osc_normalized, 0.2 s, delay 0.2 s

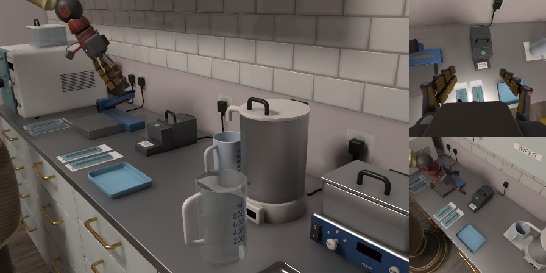R 168 -572 236, 17 -43 -89, -77 -62 15, 111. Camera -1098 -1046 519, 93 14 -34, 14 -99 -4

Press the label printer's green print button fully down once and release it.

[-0.002, 0.004, 0.002, 0.000, 0.000, 0.000, -1.00]
